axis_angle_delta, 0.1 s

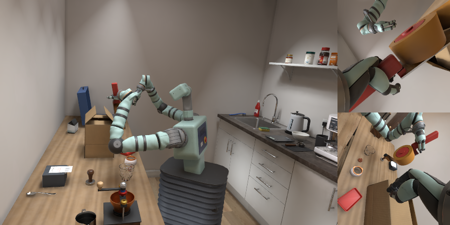R 506 -80 388, 21 -2 -98, 7 100 0, 0, tips 8 37 101, 18 39 104, 2 43 106. L 538 191 463, 96 7 -28, -13 97 -21, 0, tips 7 -23 102, 17 -25 68, 4 -25 66. Base. Camera -334 1484 733, 33 -92 -21, -93 -36 9

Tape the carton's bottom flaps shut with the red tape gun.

right position: 0.0 0.0 0.0; rotation: 0.90 -0.40 0.20 0.1; thumb: -0.1 0.0 0.1; index: 0.0 0.0 -0.1; middle: 0.0 -0.2 -0.1
left position: 1.2 -3.5 2.8; rotation: 0.05 -0.75 -0.66 9.0; gripper: 0.1; thumb: 0.0 -0.1 0.0; index: 0.0 -0.1 -0.4; middle: 0.0 0.0 -0.4
base: 0.0 0.0 0.0
